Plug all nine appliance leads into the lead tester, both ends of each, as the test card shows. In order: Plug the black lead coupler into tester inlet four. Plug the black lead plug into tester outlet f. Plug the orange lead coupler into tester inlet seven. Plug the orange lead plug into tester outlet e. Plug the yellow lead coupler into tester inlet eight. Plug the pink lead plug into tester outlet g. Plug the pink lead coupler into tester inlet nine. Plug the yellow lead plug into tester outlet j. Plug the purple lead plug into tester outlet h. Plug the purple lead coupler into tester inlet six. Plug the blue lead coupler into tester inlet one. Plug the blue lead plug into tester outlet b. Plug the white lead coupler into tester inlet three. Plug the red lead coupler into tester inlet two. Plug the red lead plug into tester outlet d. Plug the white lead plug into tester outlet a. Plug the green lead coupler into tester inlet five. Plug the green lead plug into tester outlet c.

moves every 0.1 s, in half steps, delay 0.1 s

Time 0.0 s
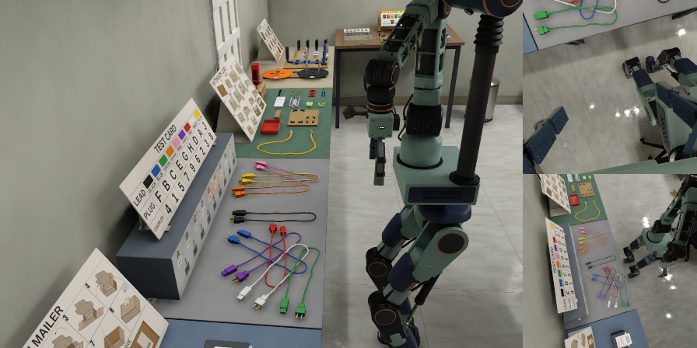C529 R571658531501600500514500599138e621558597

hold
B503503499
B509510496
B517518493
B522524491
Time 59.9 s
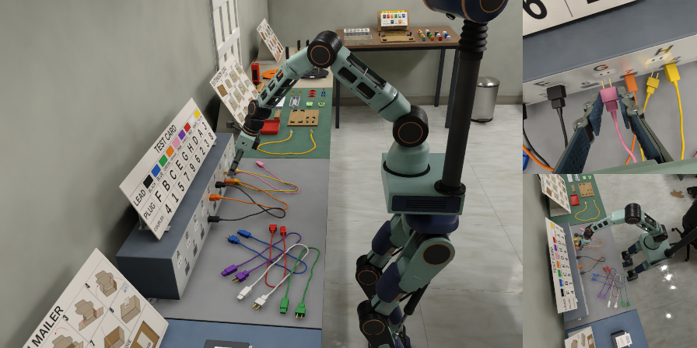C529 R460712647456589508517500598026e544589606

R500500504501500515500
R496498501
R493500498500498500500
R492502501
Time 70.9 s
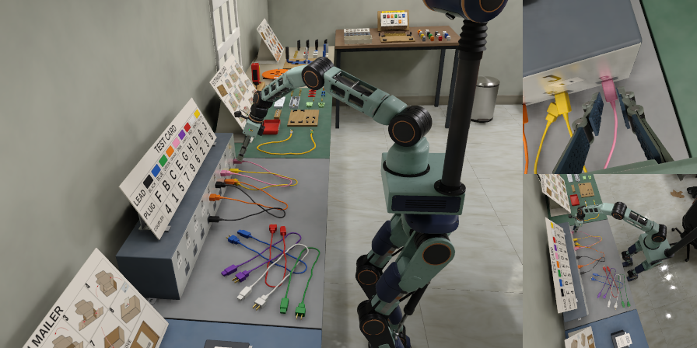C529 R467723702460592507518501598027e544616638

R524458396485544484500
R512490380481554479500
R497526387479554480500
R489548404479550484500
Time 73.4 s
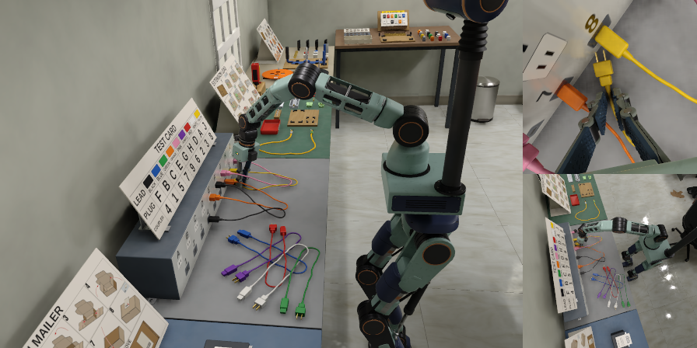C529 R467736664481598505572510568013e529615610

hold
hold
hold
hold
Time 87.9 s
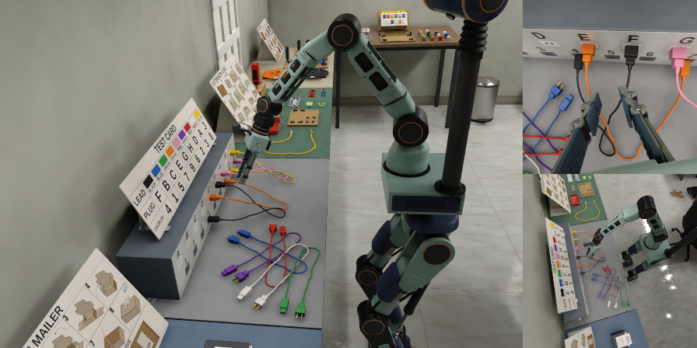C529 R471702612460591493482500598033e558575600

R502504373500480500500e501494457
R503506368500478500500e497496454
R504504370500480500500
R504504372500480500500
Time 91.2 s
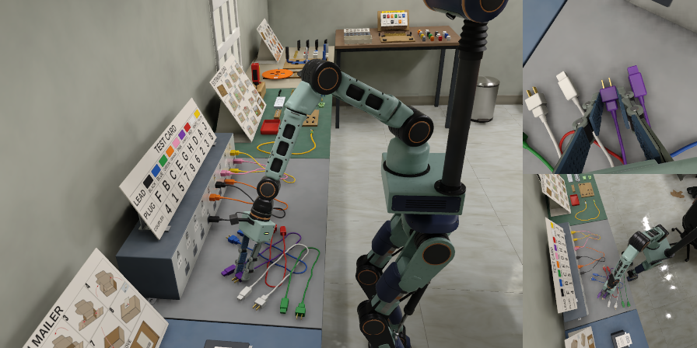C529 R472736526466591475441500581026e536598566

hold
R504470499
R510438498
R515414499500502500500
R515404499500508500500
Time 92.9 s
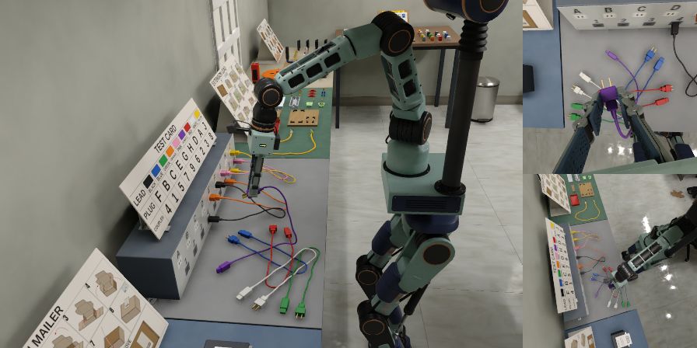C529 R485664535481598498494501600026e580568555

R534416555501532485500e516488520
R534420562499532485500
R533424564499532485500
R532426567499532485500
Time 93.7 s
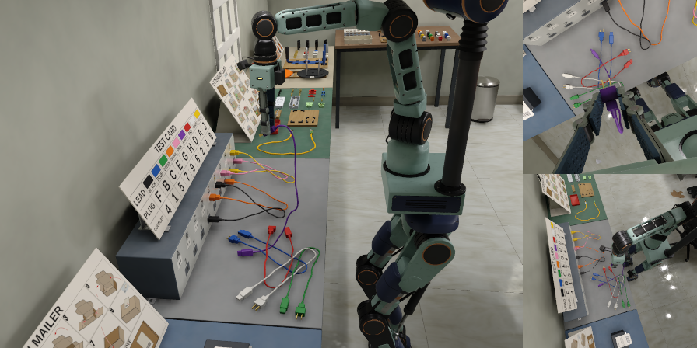C529 R498628561499600499541501591026e586563567

R495416564499532503500
R487416561499530509500
R480416559499530515500
R474416559498528522500e495500508
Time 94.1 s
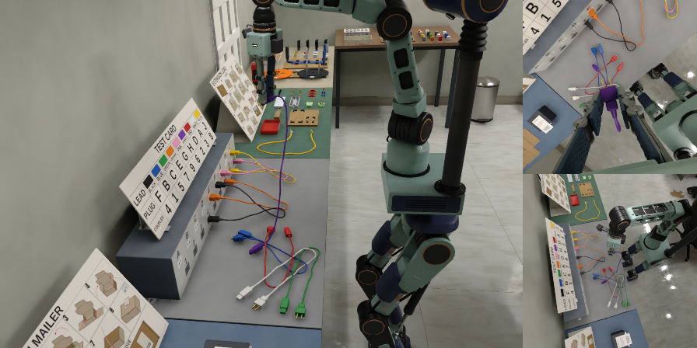C529 R497609575496600499561504579026e585563570

R471416558499522526500
R471422552501516525500
R475430546502510521500
R479448536500504517500
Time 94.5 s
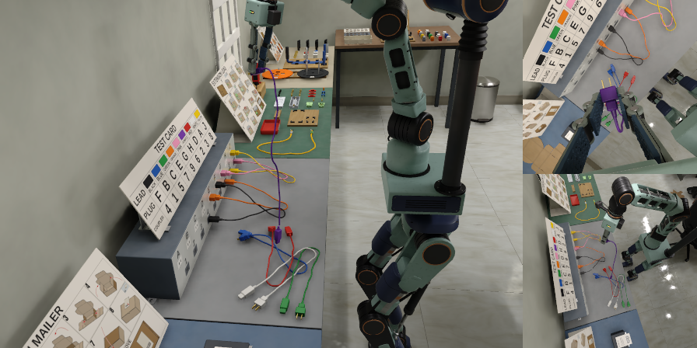C529 R491591587478598500572516567026e583563573

R488474520502502510500
R498492505
hold
hold
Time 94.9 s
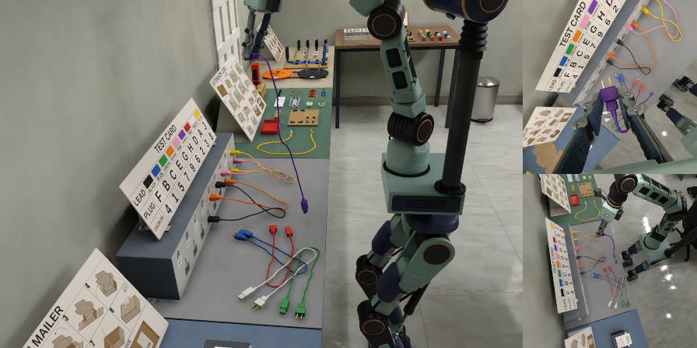C529 R488584592470596501572522565026e582563574

hold
hold
hold
hold
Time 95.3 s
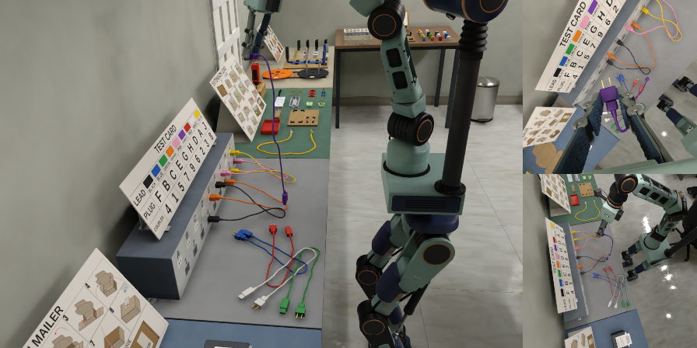C529 R488584592470596501572522566026e582563574

hold
hold
hold
hold
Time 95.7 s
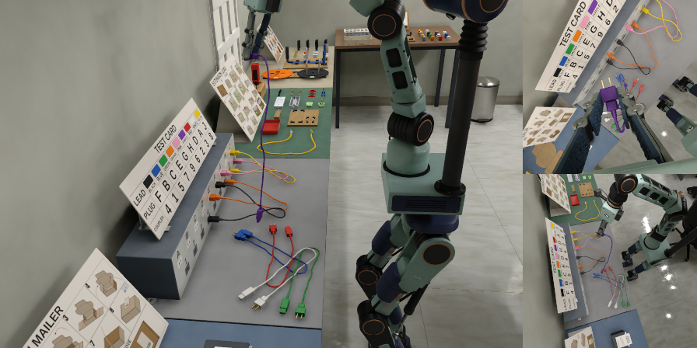C529 R488584592470596501572522566026e582563574

hold
hold
hold
hold
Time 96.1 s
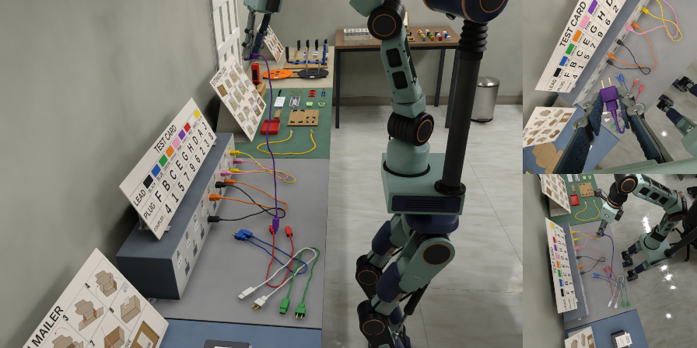C529 R488584592470596501572522566026e582563574

hold
hold
hold
hold
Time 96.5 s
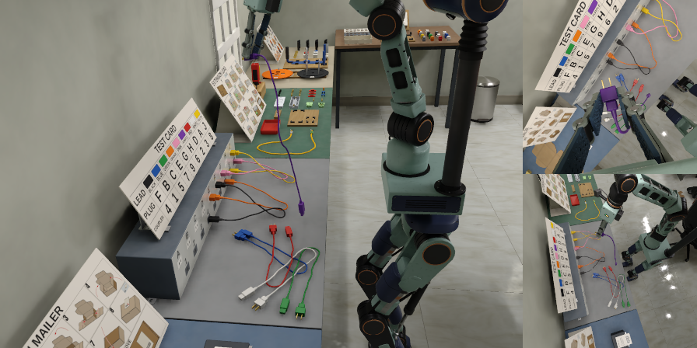C529 R488584592470596501572522566026e582563574

R506530517499500498500
R514562535500502494500
R519580549500502483500
R521590554500502472500
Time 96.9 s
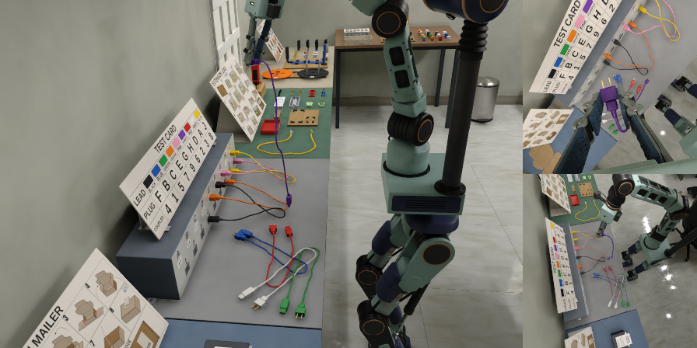C529 R489591596473596501573520565026e586562576

R521600554498502467500
R523598553499500468500
R523596555500500477500e464514495
R522594556500498489500e489504498
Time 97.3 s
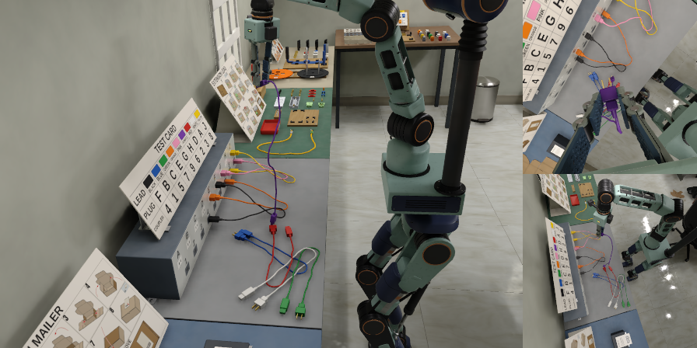C529 R494612608495600500576504564026e577565575

R522596556504490499500
R522596556506484504500
R521592554511480511500
R519594555515478516500
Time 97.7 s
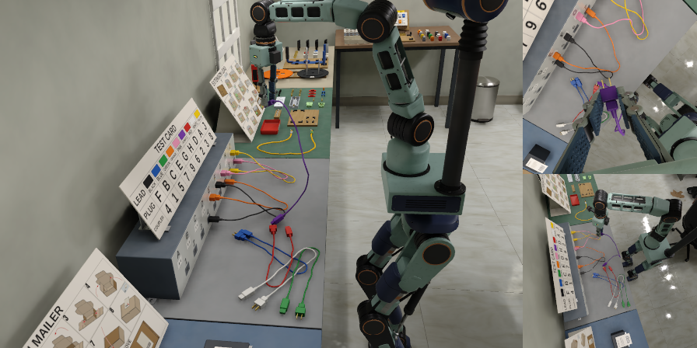C529 R499634620499600501572500569026e577564576

R521592554516476520500
R518594553516476520500
R513592555514478520500
R507594557514476520500
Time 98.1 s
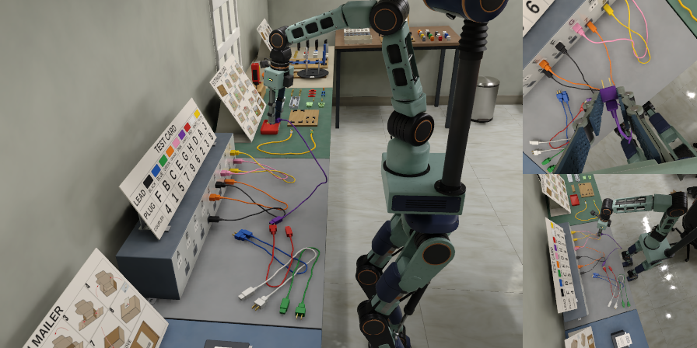C529 R504655633485598510559501581026e586561581

R497592559512476521500
R487590561510476522500
R474582561510478520500
R465576560510480520500
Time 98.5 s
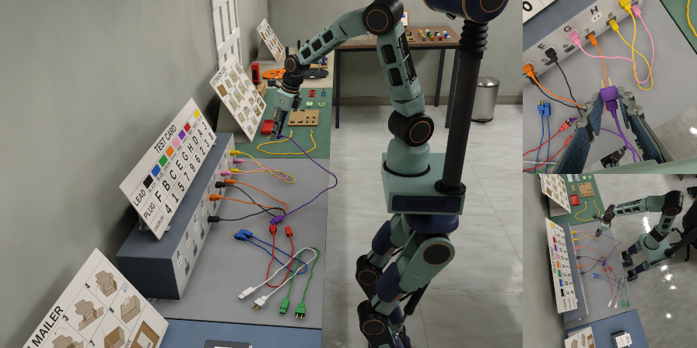C529 R504676645469594514544501590026e580563585

R452574559507480519500
R438572562506478517500
R427566556504478511500e433554577
R420562548502480506500
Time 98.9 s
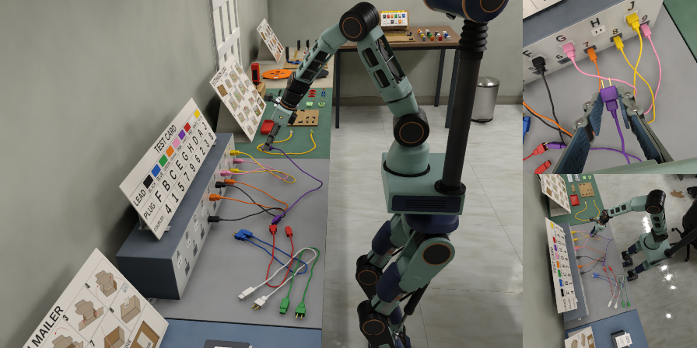C529 R495694659456589513529501596026e567570601

R411560536501484504500
R406556530501490504500
R416544522
R436530512
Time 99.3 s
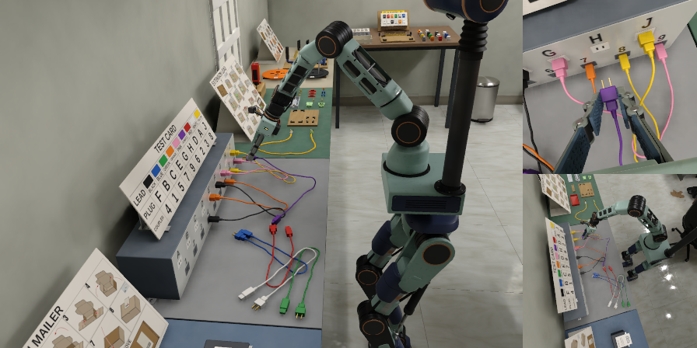C529 R477708668453588507517501599026e550586613

R453514505
R467502504
R477496502
R481496501
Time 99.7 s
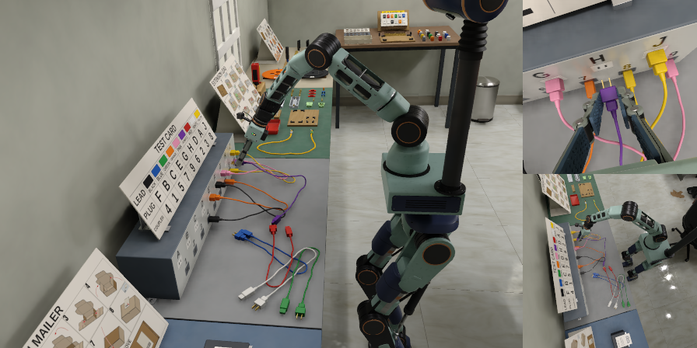C529 R466713670452588508517500599026e544593614

R487500501
hold
hold
hold
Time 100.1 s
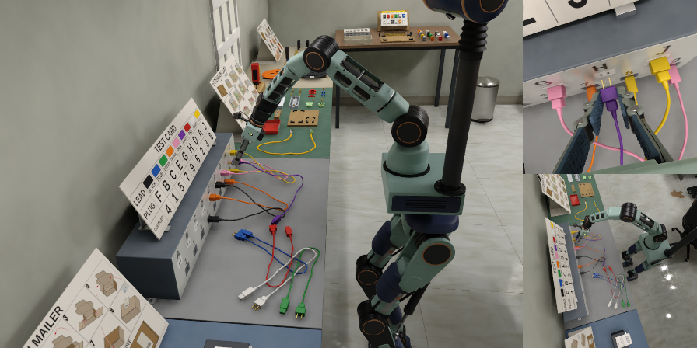C529 R464712670452587508517500599026e543595614

R498498501
R494498502
R492500501
R490500502
R488498502
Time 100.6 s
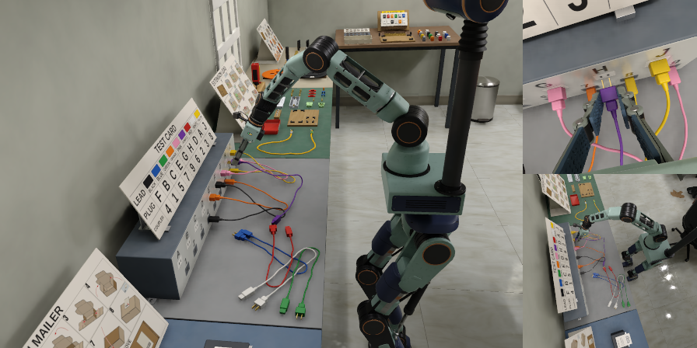C529 R463712670452587508517500599026e542595614

R488500502
R489502500
R485500501
R486498503
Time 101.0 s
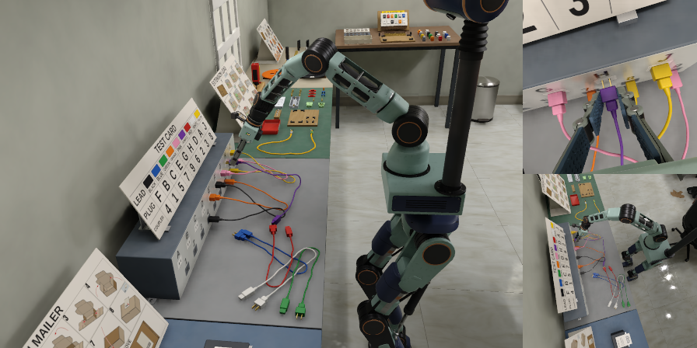C529 R461712670452587508517500599026e541596614

R484498504
R484498502
R484498504
R482498503
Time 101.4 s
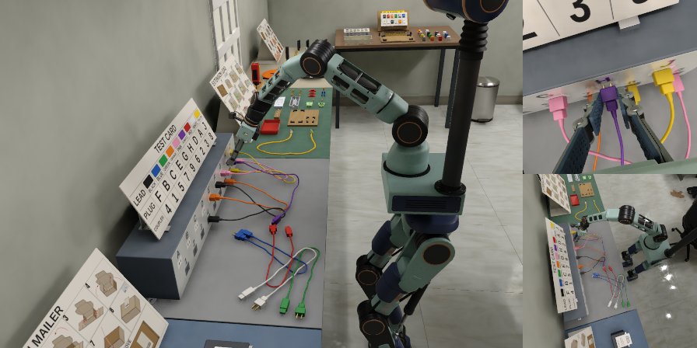C529 R459712671453588507517501599026e540598614

R478498504
hold
R482500505
R486500503
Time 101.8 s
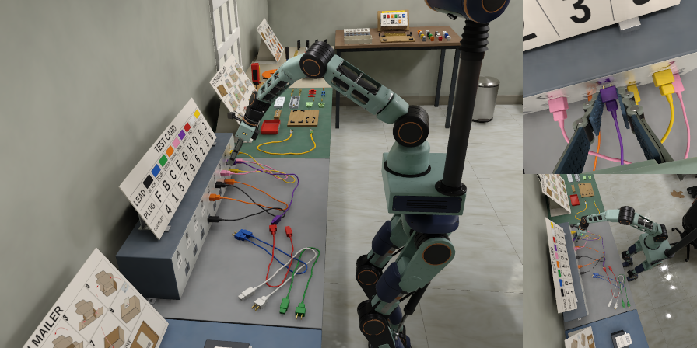C529 R459712671454588507517501599026e539599613

R490498502
R492498501
hold
hold
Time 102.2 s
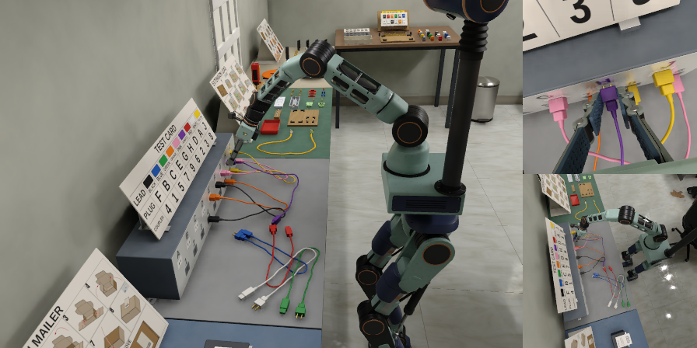C529 R458712671453588507517501599026e539598614

R490498502
R486498503e494506496
R482498503
R478498504
R474498506
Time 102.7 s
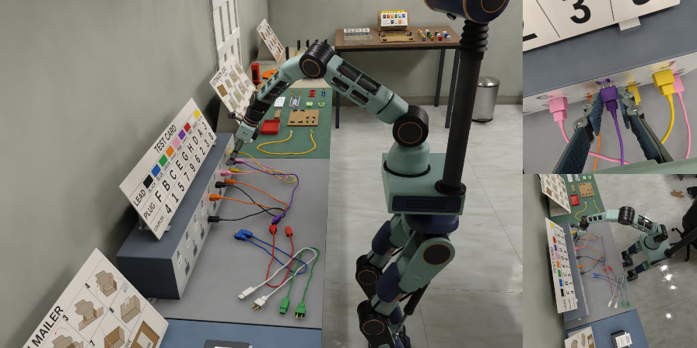C529 R458712671453588507517501599026e539599613

R472500506
R470500505
hold
R482498505
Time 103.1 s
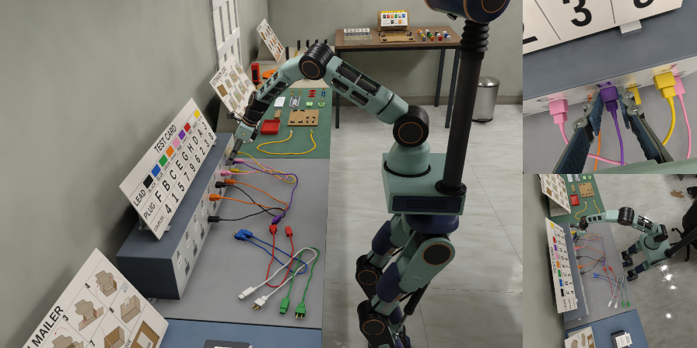C529 R457712671453588507517501599027e538600613

R486498503
R490498502
R494498502
R500498500
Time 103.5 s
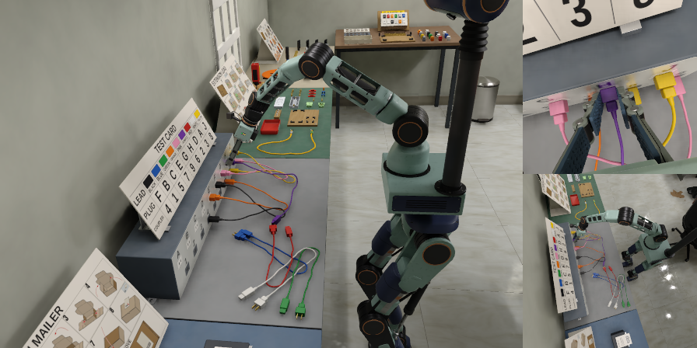C529 R457712671453588507517501599026e538600613

R502498499
hold
hold
R500498500500500500510
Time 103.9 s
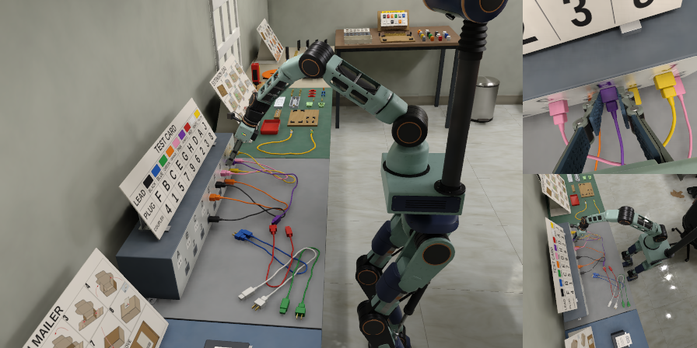C529 R457712671452588508517500599026e539599613

R500496500500500500507
hold
hold
R504496500
